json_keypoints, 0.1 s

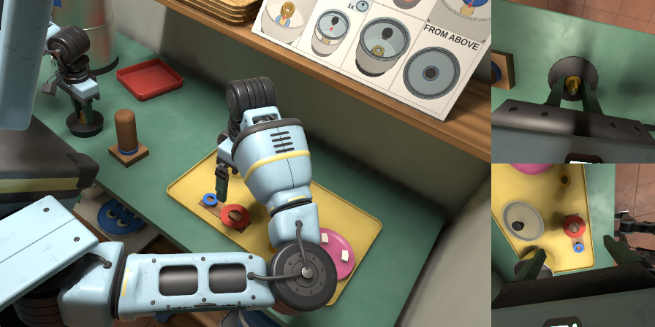R 491 -256 880, 1 0 -100, -100 -7 -1, 110. L 443 233 782, 0 0 -100, 0 100 0, 32. Base. Camera 9 -576 1505, 59 38 -71, 63 -77 12
{"right": {"points": [489.3, -255.9, 999.6, 555.7, -252.0, 880.4, 426.0, -260.6, 878.7]}, "left": {"points": [443.8, 232.9, 901.9, 443.5, 259.0, 781.9, 443.4, 207.0, 781.9]}, "base": [0.0, 0.0, 0.000]}

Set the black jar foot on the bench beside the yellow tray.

{"left": {"points": [443.7, 233.0, 901.9, 443.5, 246.5, 781.9, 443.5, 219.5, 781.9]}, "base": [0.1, 0.0, 0.000]}
